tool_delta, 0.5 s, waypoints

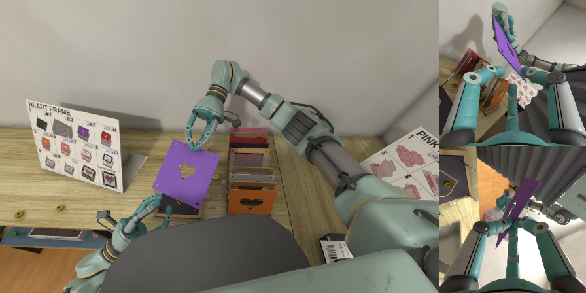R -68 381 320, -36 47 -80, -19 -88 -43, 0, tips 0 -8 146, 5 4 145, -5 4 145. L -160 471 190, 72 -42 55, -19 -88 -43, 32, tips 0 24 146, 21 -12 147, -21 -12 146. Base. Camera 669, 0 76 64, 100 0 0

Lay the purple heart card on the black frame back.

R500500500500500500525t500521486i474484477m527484476 L497502540500500500485t500493501i493505500m507505500 B500500500
